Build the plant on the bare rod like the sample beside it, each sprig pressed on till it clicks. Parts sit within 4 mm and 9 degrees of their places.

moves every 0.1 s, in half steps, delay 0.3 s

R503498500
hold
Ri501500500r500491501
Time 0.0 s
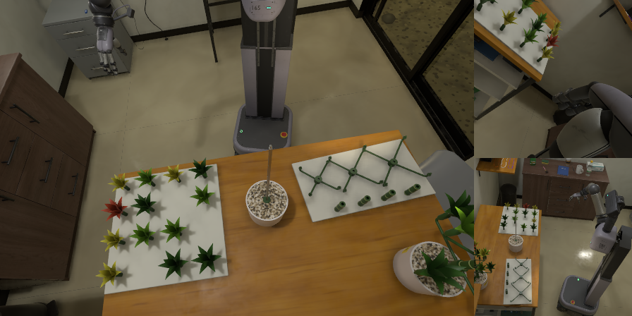C561 R385641425500600500484500401080t513490603i518589604m503590605r489590602e445553451

Rm501500500r500464495
Ri502500500m502500500r502446473
Rr502456456
Rr502479460
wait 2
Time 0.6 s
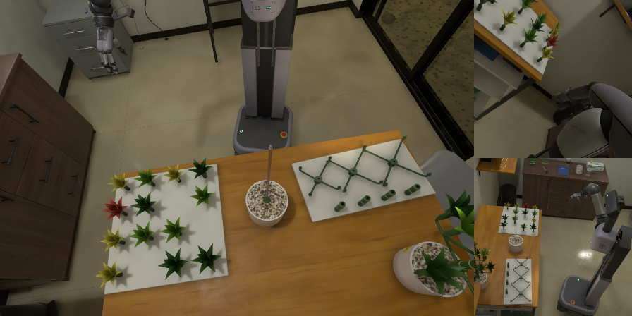C561 R385641425500600500484500401080t513490603i519589604m505590605r490544589e445553451

Rr500500497
R503500498
R513508487496498495500
R531524471491496489500e493512491
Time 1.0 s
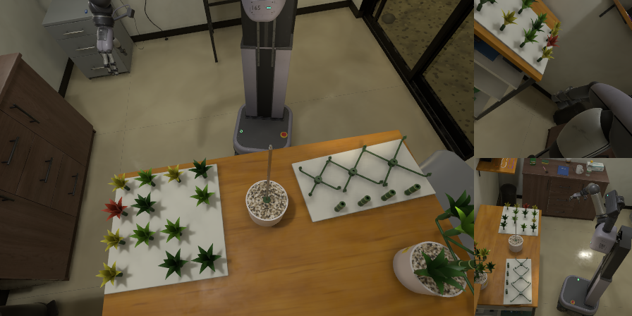C561 R385641425500600500484500401080t513489603i520589604m505590605r491534557e445553451

R554540450485494481500e486520483
R577556429478494472500e483530475
R600566414473494463500e478540472
R621574405467496455500e474550467
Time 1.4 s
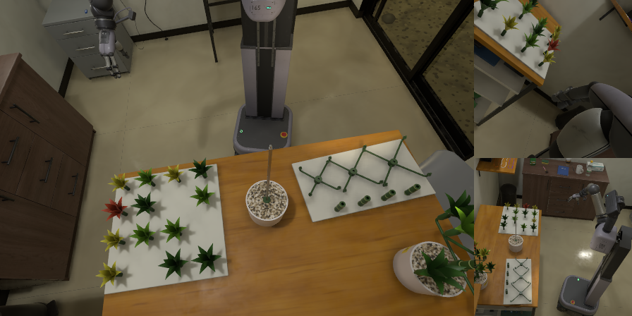C561 R388643422504600497485498401080t513489603i520589604m505590605r491534556e444554450

R640572400461500447500e471558467
R650566400457506442500e470566465
R655558406455514439500e468572466
R651546414455524436500e468578469
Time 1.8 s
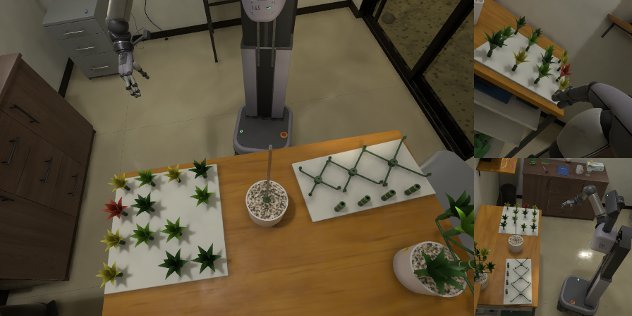C561 R409657404531593478486482403080t513489603i520589604m505590605r491534556e440562444

R641534427457534435500e469582473
R623524439461544437500e470586478
R604518454467552439500
R581514467475558446500
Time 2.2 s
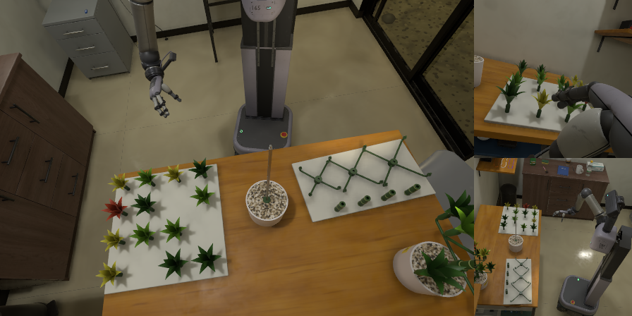C561 R436665387557566451464466413080t513489603i520589604m505590605r491534556e435575438

R561512480482562451500
R542512492491562456500e478572502
R528512503498560461500e478564507
R517512512504556469500e480556510
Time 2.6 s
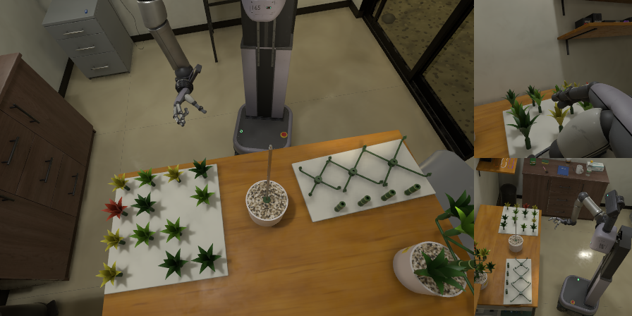C561 R452667379553535423428472437080t513489603i520589604m505590605r491534556e430589436

R511512517507552474500e483550511
R506512518510544480500e489542509
R504510518510536484500e487532510
R502508516509526488500e495526507
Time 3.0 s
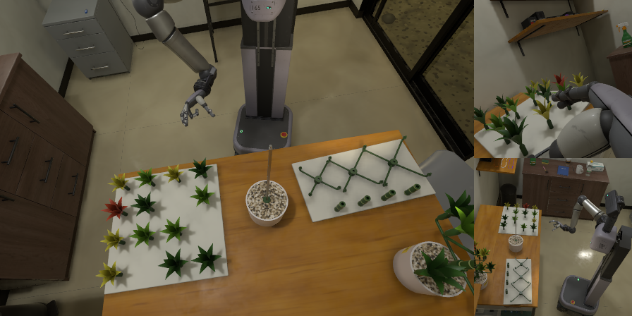C561 R455669380529527408406489467080t513489603i520589604m505590605r491534556e427600437

R503504513507518492500e495518507
R503502508503508495500e497506502
Re500500500
hold
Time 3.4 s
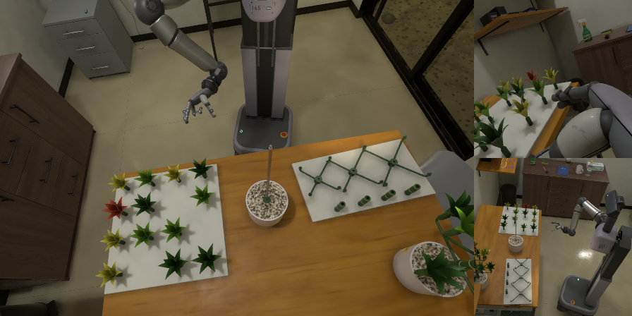C561 R454671383514530406401499485080t513489603i520589604m505590605r491534556e426605438

hold
hold
hold
hold
R503498500
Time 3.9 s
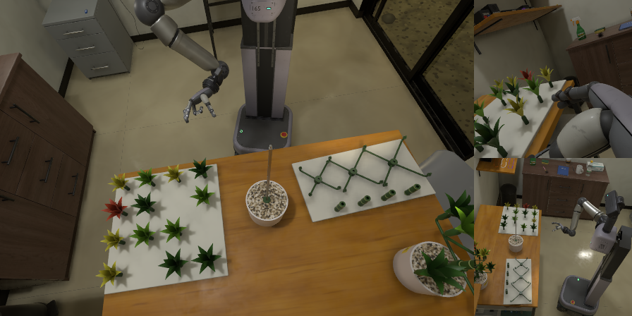C561 R455671383513531406401500486080t513489603i520589604m505590605r491534556e425605438

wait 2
B500501501
R503498500 B503507505
B509517513
B515530521
B519541529
B522550536
B525556541
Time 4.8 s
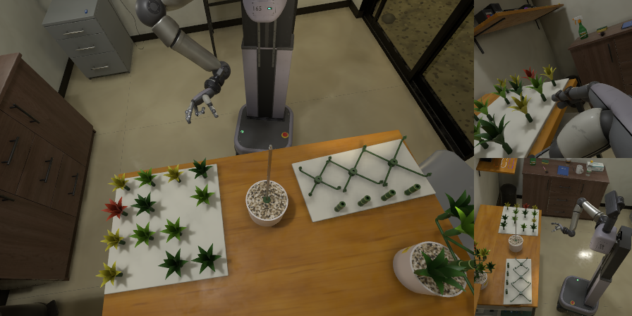C561 R461671379516530406401501484080t513489603i520589604m505590605r491534556e434605431

B527559543
B527560543
B526558542
B524553539
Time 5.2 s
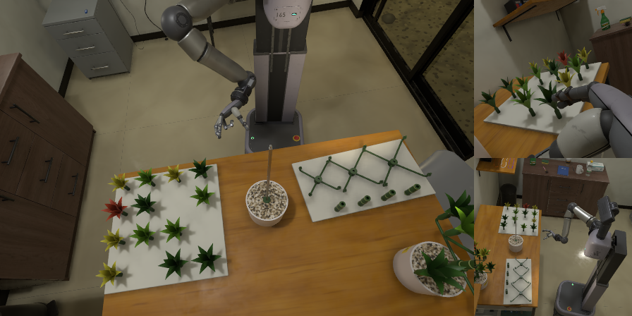C561 R494671361526531408404500473080t513489603i520589604m505590605r491534556e462605408

B521545533
B516536526
B511525519
B506513510
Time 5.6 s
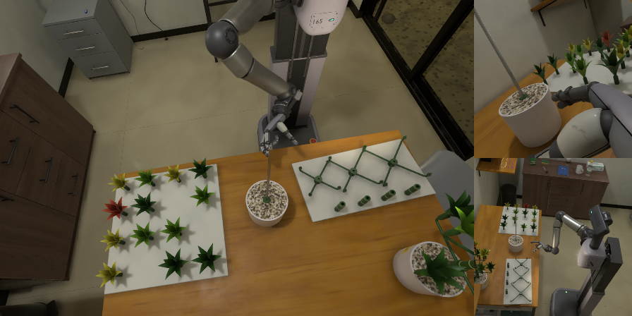C561 R533671344536531412408500462080t513489603i520589604m505590605r491534556e493605389

hold
hold
hold
hold
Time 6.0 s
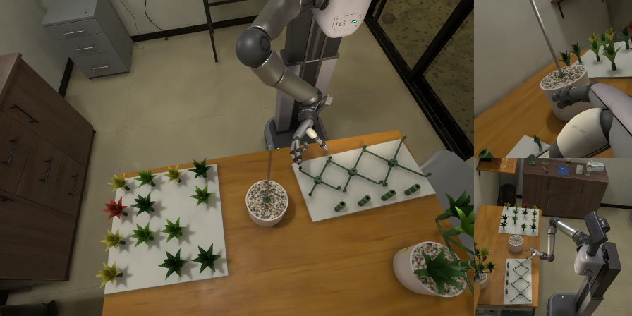C561 R548671340540531414409500458080t513489603i520589604m505590605r491534556e504605384

hold
R524500501500496500500t500505501i500492501m500495500
R547504504500492500500t500512501i500485501m500488500
R579508504500488500500m500488500
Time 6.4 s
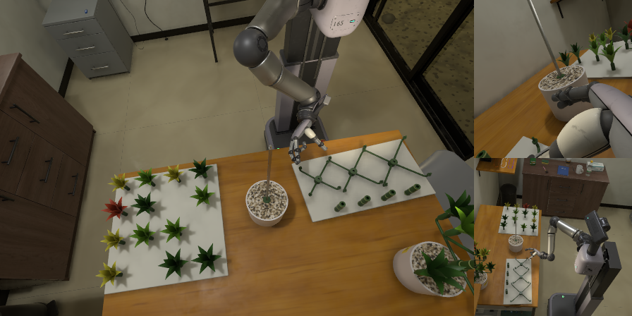C561 R547671340540531414409500458080t513489603i520589604m505590605r491534556e503605385

R605512504500484500500t500512500i500489500m500488500
R624514499500482500500t500512500i500489500m500488500
R633518497500480500500t500513500i500489500m500488500
R633518492500482500500t500506500i500495500m500493500
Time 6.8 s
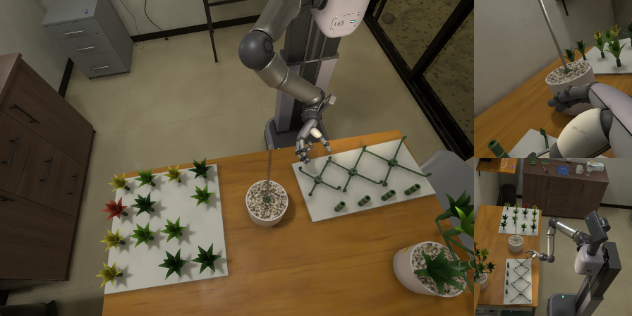C561 R556672340544531416411500454063t513500604i520575605m505578605r491534556e511608381

R634518486501482502500t500504500i500497500m500495500
R635518481500484500500t500503500m500497500
R634518479500484500500t500504500i500497500
R628518478500486500500t501517497i499491498m500492498r500500498
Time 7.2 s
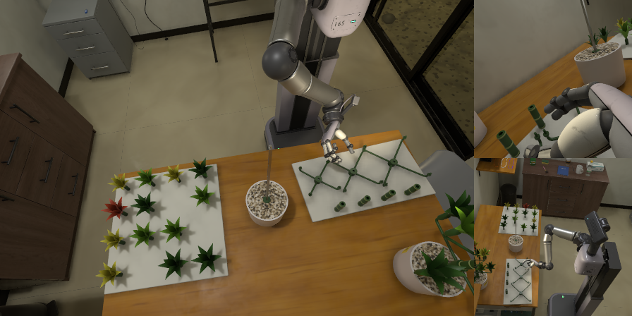C561 R579675339553531421417500444041t513512604i520565605m505566605r491534556e527613376

R615516478500486500500t500504499i500498499m500497499r500500499
R592514481500490500500t500498500i500502500m500501500r501500500
R564512485500492500500r500500501
R535506490
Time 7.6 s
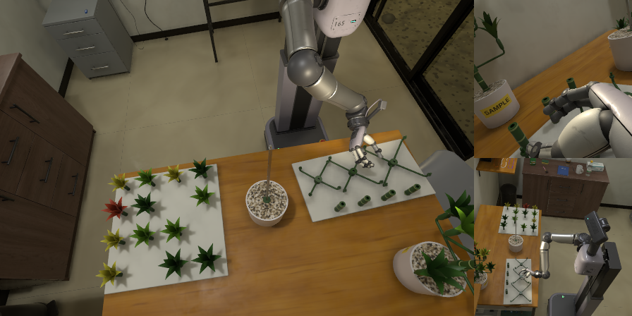C561 R602679336560531426423500437026t513521604i519559605m505561604r491534555e543618376

R515502496
hold
hold
hold
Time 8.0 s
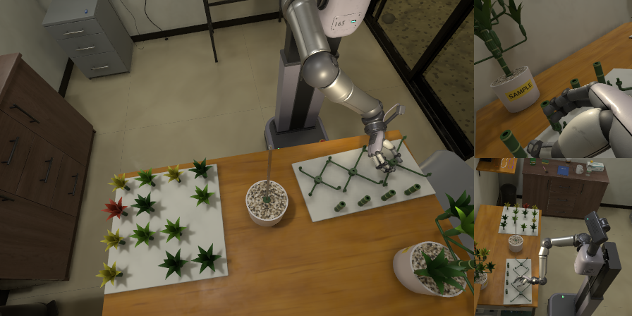C561 R613681333563531429425500434034t513516604i520563605m505563605r491534555e549620377

hold
R498498501
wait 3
R510506490
R520512477
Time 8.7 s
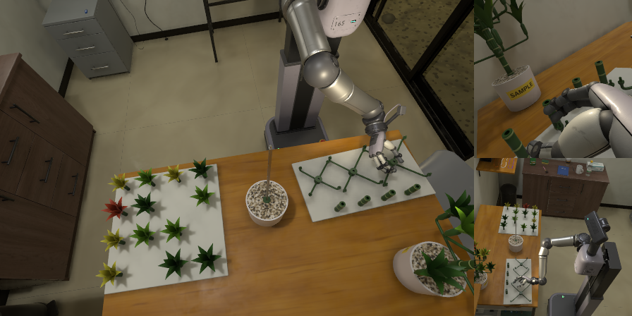C561 R613681333563531429425500433035t513516604i520563605m505563605r491534555e549620377

R530520461
R536524452
R537526450
R537524453
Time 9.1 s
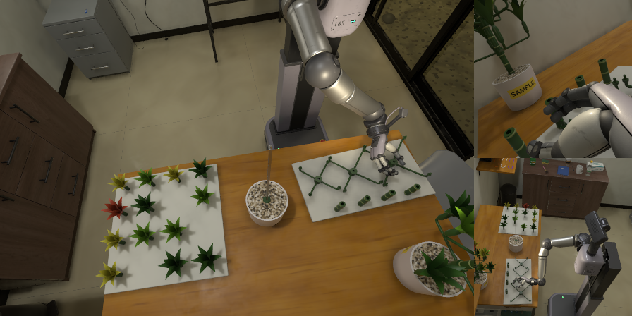C561 R616683329563531429425500433035t513516604i520563605m505563605r491534555e552622378

R533520461
R528514468
R521510478
R516508485
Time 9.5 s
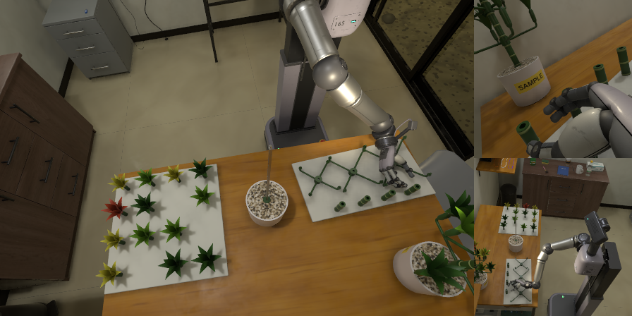C561 R622687321563531429425500433035t513516604i520563605m505563605r491534555e559628382

R510504490
R505502496
hold
Rt500504500i500496500m500496500
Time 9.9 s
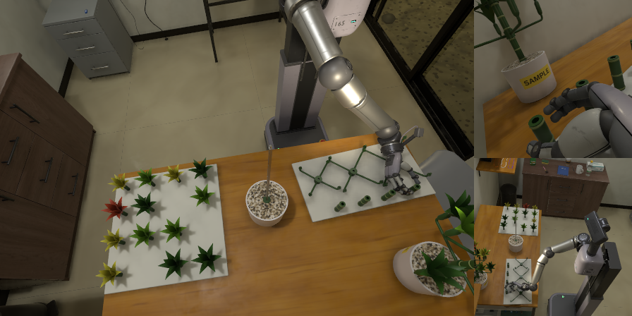C561 R625689317563531429425500433035t513516604i520563605m505563605r491534555e563630384

Rt500505500m500495500
Ri500496500
Rt500504500i500496500m500495500
Rt500503500i500496500m500496500
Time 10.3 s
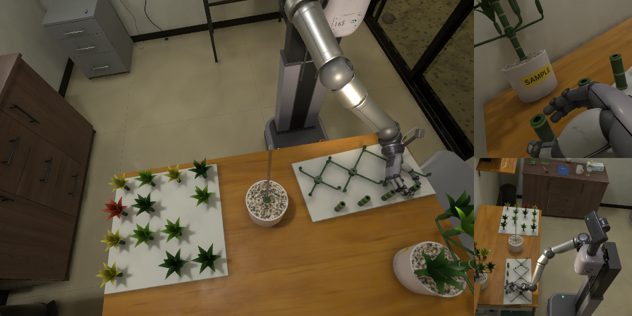C561 R626689317563531429425500433029t513518604i520560605m505561605r491534555e563631384

Rt500503500i500496500m500495500
Rt500503500i500496500m500495500
Rt500504500i500496500m500495500
Ri500496500m500495500
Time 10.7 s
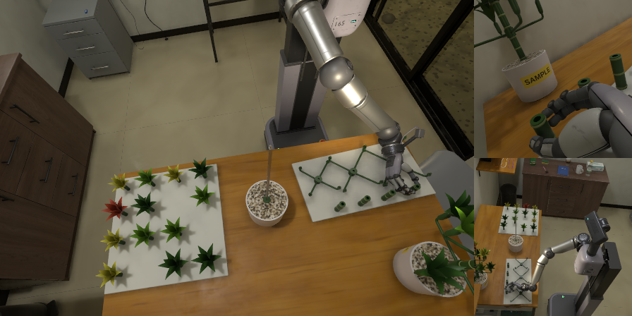C561 R626689317563531429425500433020t513522604i520556605m505555605r491534555e563631384

Rt500504500i500495500m500495500
Rt499499500i500495500m500501500
Rt500502499i500499499m500499499
Rt500508498i500499499m500497498r500500499
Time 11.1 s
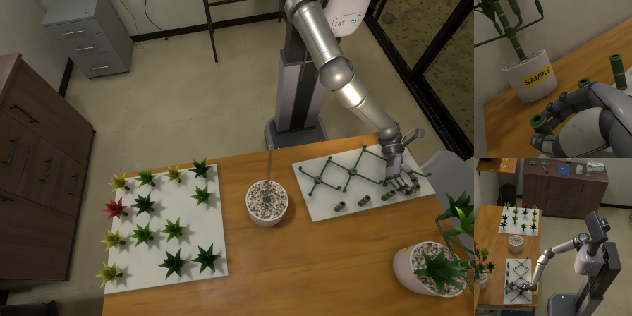C561 R626689317563531429425500433014t513524605i520552605m505551606r491534555e563631384

Rt501511497i499498499m500495498r500500497
R501496502
R501482502t501508498i499496499
R501464502r500500498
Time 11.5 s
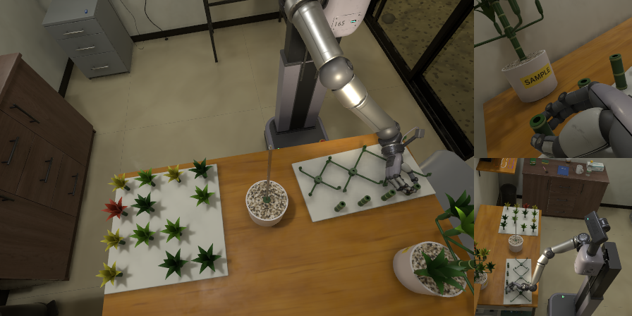C561 R626689317563531429425500433013t513525604i520551605m505551605r491534554e563631384

R500450500r500500498
R500446500r500500498
R501460502
Rr500501498
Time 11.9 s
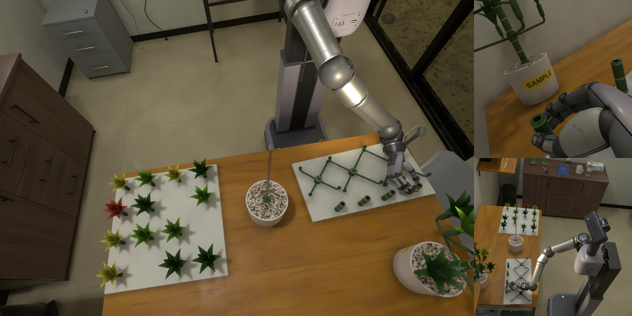C561 R626685317563531429425500433012t513526604i519551605m505551605r491534551e562627382

hold
hold
R490482503500502500500r500501498
R477462503500504500500
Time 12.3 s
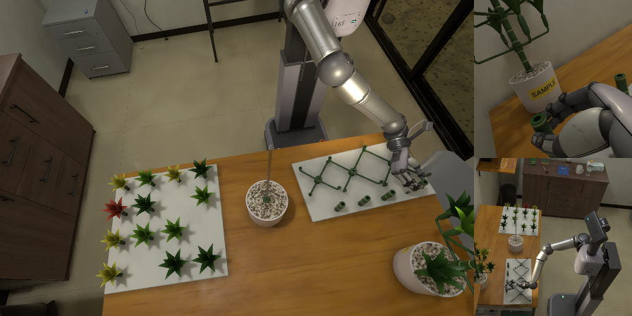C561 R626680317563531429425500433012t513526604i519551605m505550605r491535549e560623381

R457436503500510500500
R441420506500512500500e442442475
R429408507498516501500e431434478
R422400508498516501500e425428482
R421398509498518501500e425428488
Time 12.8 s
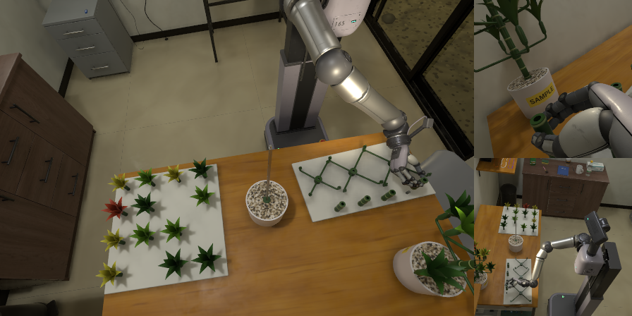C561 R622675317562531428424500435012t513526604i519551605m505550605r491536547e556619378

R418396509500518500500
R418398509500518500500
R418398509498518501500
R416402510498520501500
